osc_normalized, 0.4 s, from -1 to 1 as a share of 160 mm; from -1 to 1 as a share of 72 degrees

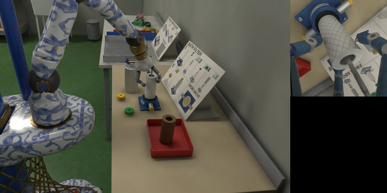R 507 196 153, 37 17 -91, 83 37 41, 70, tips 0 -40 146, 40 23 146, -37 21 146. Base. Camera 271 -787 691, 18 82 -54, 98 -18 6

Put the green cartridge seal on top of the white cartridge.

[-0.028, -0.010, 0.098, 0.000, 0.000, 0.000, -0.01, 0.000, -0.007, -0.002, -0.024, -0.012, 0.000, 0.000, 0.000, 0.000, 0.000, 0.000, 0.000]
